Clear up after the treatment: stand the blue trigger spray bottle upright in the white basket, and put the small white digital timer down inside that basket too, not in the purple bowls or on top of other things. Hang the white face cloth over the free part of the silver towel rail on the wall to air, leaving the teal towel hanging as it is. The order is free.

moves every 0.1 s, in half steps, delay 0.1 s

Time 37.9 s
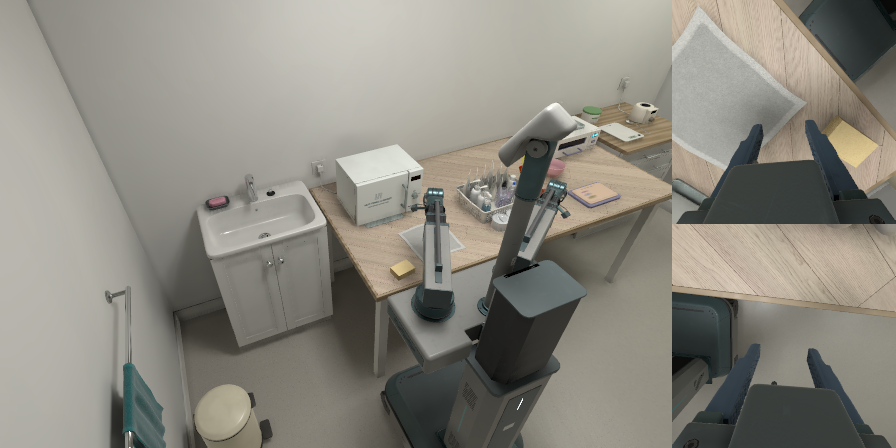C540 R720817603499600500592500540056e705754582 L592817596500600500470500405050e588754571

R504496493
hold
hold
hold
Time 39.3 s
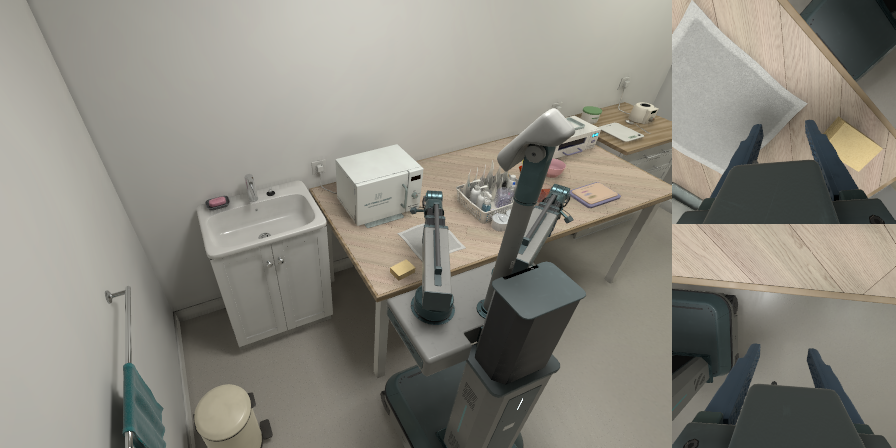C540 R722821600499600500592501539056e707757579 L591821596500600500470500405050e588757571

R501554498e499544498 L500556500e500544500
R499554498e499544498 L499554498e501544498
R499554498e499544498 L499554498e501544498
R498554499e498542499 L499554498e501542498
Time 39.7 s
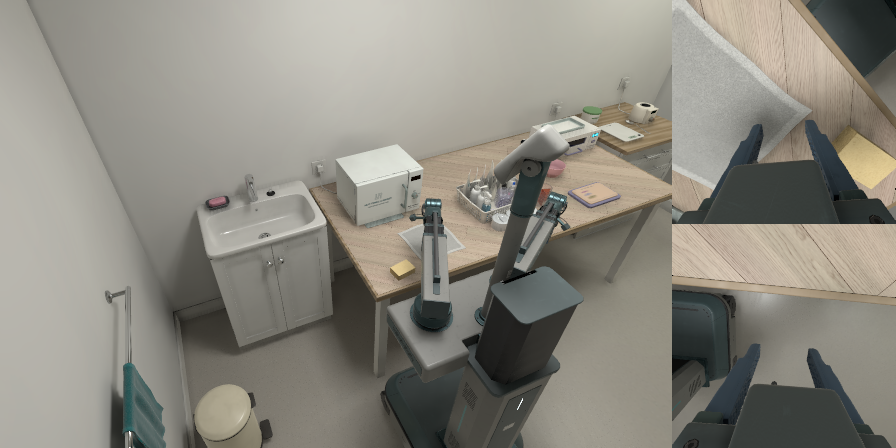C540 R722831600499600500592501539056e707767579 L591831596500600500470500405050e588767571

R498554499e498542499 L498554499e500542500
R499552498e498544499 L498554499e500544500
R501546498e501542498 L501546498e500542500
R501532498e500536500 L501534498e501536498
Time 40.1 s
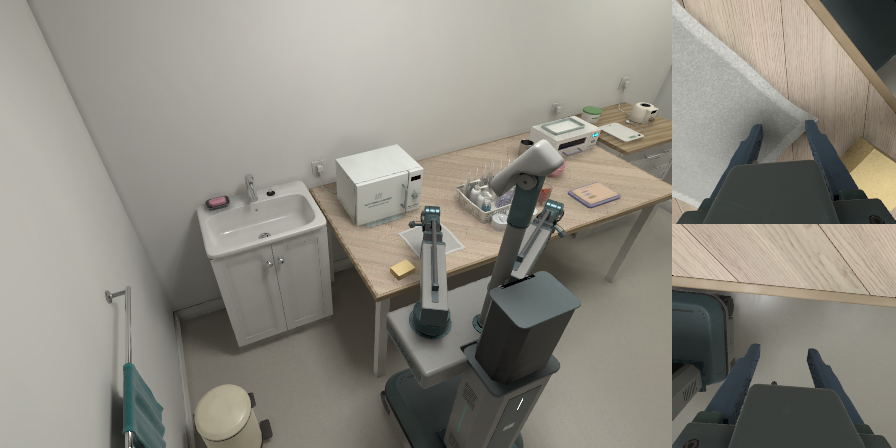C540 R722841600500600500592501539056e707777579 L591841596500600500470500405050e588777571

hold
R498498499
hold
L498500499
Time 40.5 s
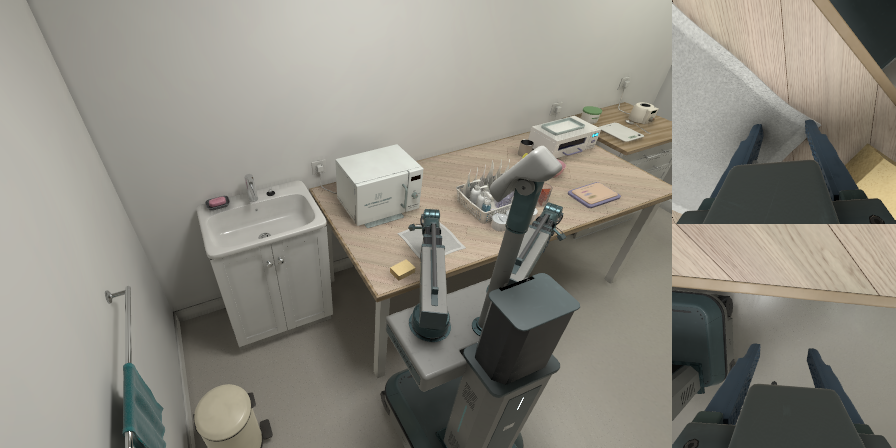C540 R722844600499600500592501539056e707781579 L591844596500600500470500405050e588781571

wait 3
L498500499500500500490
L498500499500500500490
L498500499500500500490
hold
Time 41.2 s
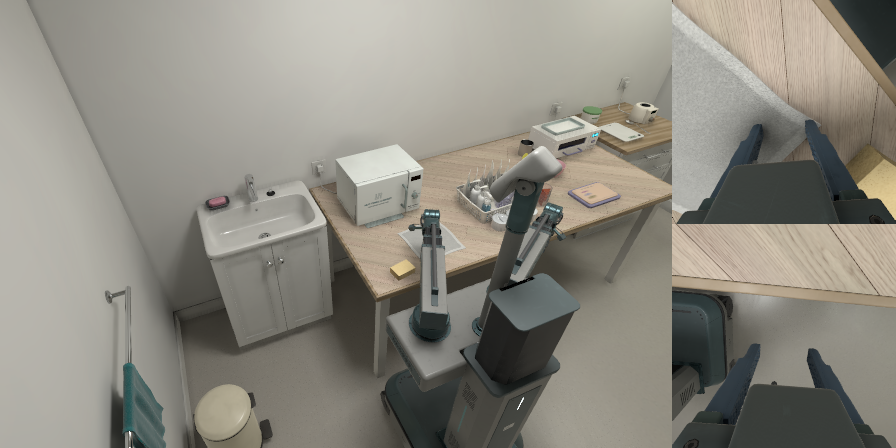C540 R722844600499600500592501539056e707782580 L591844596500600500470500405050e588782571

L498500499498500499490
L500500500498500499490
L500500500500500500490
L498500499500500500490
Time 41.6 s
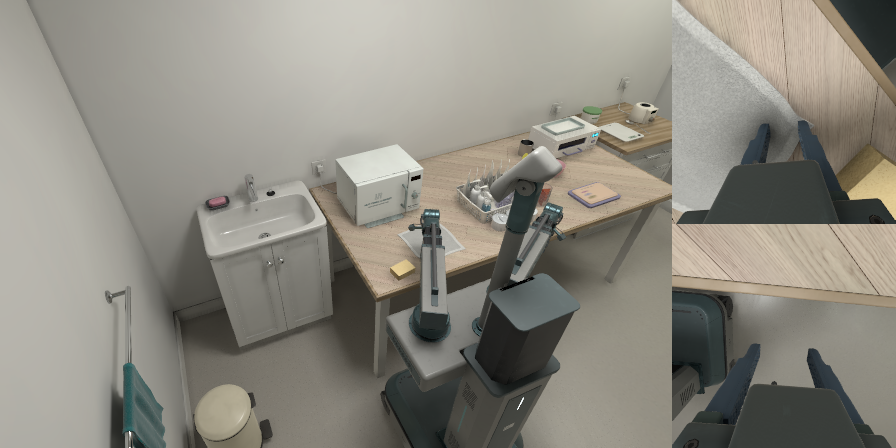C540 R722844600499600500592501539056e707782580 L591844596500600500470500405033e588782571

L498500499500500500490
L498500499500500500490
L498500499500500500490
L498500499498500499493
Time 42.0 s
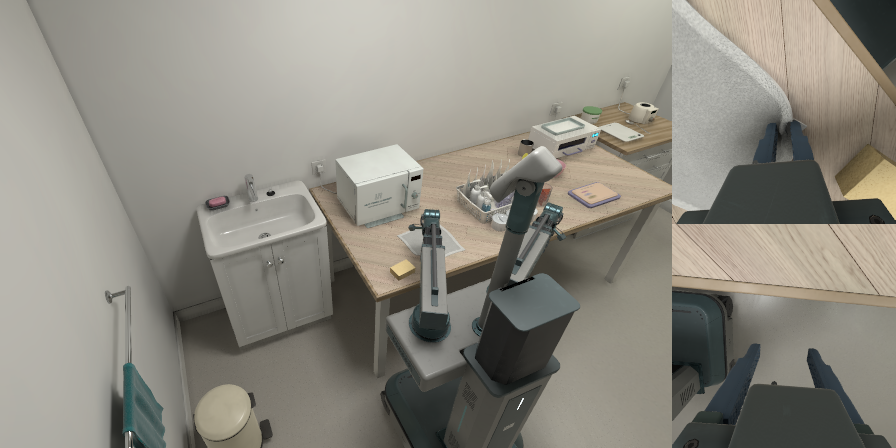C540 R722844600499600500592501539056e707782580 L591844596500600500470500405015e588782571

L498500499498500499494
hold
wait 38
R500496500 L498498499
R500492500 L498492499
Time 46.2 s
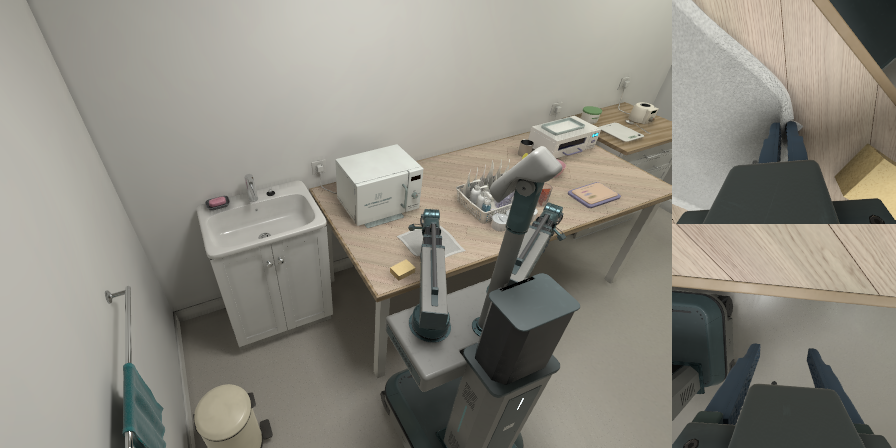C540 R722844600499600500592501539056e707782580 L591844596500600500470500405007e588782571

R498484499e500486500 L498484499e501486498
R499474498e500476500 L498474499500500500490e501476498
R499464498e500468500 L499466498e501468498
R498458499e500462500 L499458498e501462498
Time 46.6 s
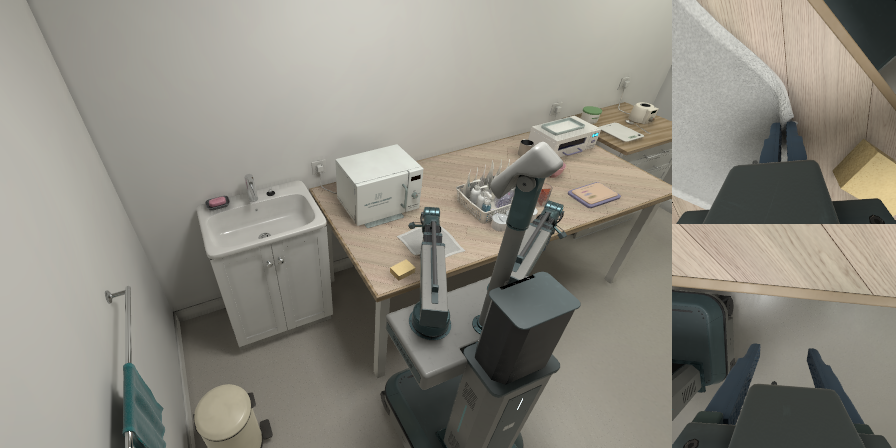C540 R722841600499600500592501539056e707779579 L591841596500600500470500405006e588779571

R498450499e500458500 L501452498e501458498
R501444498e500456500 L500446500e502456501
R501442498e500456500 L498442499e500456500
R499442498e500456500 L499442498e501456498
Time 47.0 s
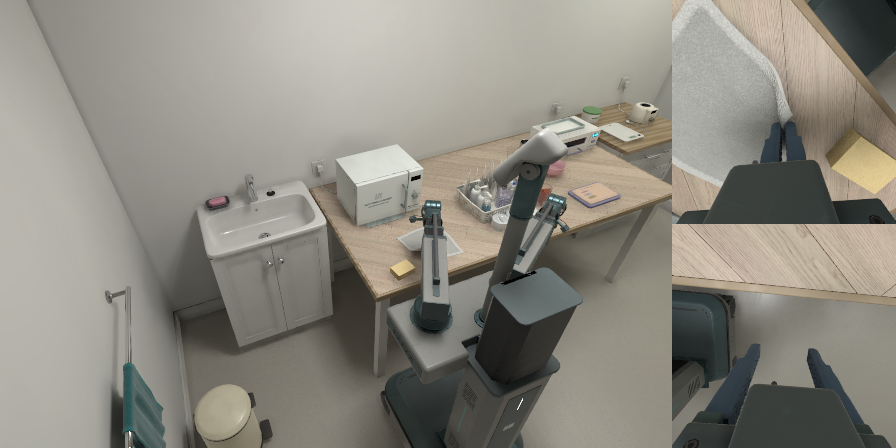C540 R722831600499600500592501539056e707770580 L591831596500600500470500405005e588770571

R498440499e500456500 L499442498e501456498
R498438499e500456500 L499440498e501456498
R499440498e500456500 L498440499e500456500
R499440498e500456500 L498442499e500456500
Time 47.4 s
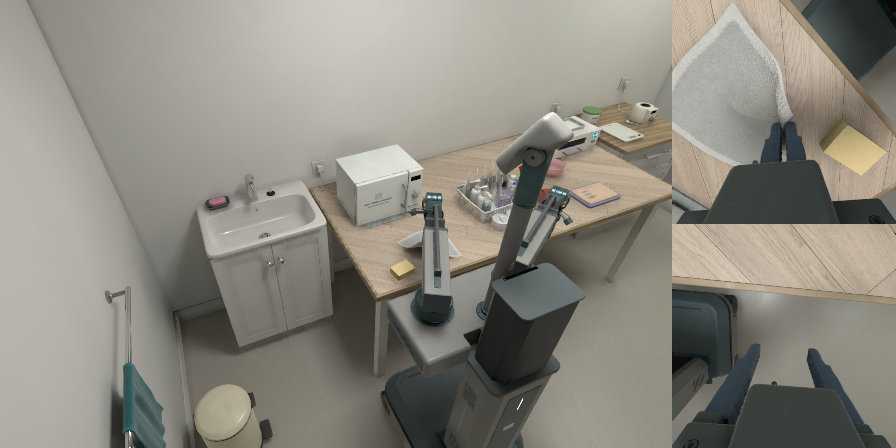C540 R722821600499600500592501539056e707760580 L591821596500600500470500405005e588760571

R501440498e500458500 L501442498e501458498
R500442500e500458500 L501442498e502458499
R499440498e500456500 L499440498e501456498
R499440498e500456500 L498440499e501456498
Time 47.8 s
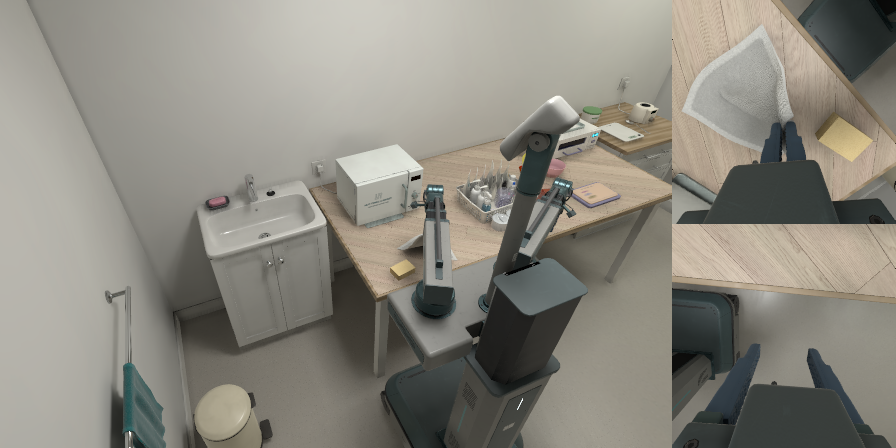C540 R722811600499600500592501539056e707750580 L591811596500600500470500405005e588750571

R499440498e500456500 L498440499e500456500
R498440499e500456500 L499440498e501456498
R498440499e500456500 L499440498e501456498
R499440498e500456500 L499440498e501456498
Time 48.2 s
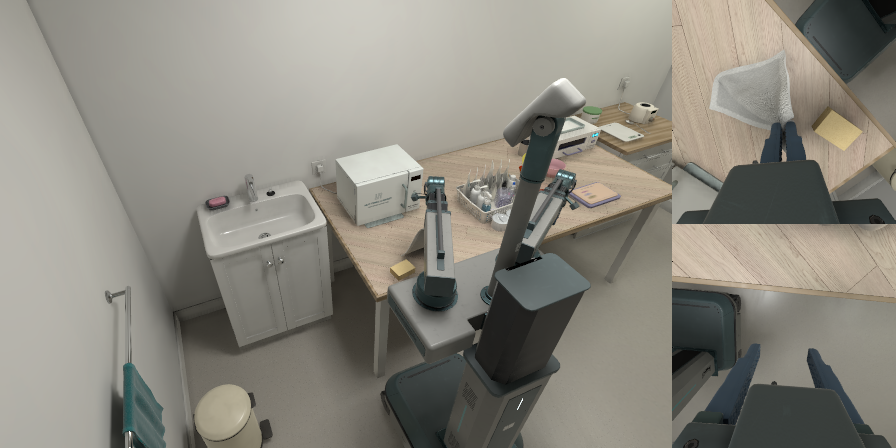C540 R722801600499600500592501539056e707740580 L591801596500600500470500405005e588740571

R499440498e500456500 L499442498e501456498
R499440498e500456500 L499440498e501456498
R498440499e500456500 L500442500e502456501
R500440500e500456500 L500442500e502456501
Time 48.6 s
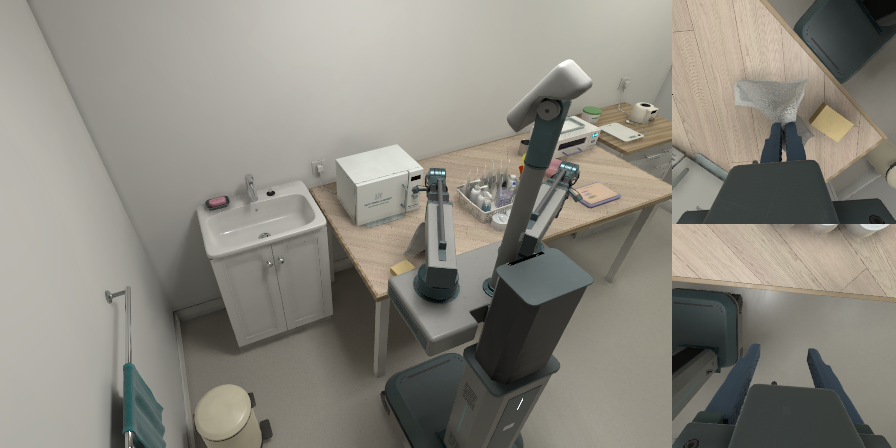C540 R722791600499600500592501539056e707730579 L591791596500600500470500405005e588730571

R501442498e500456500 L499442498e501456498
R499440498e500456500 L499440498e501456498
R499440498e500456500 L499442498e501456498
R499442498e500456500 L499442498e501456498
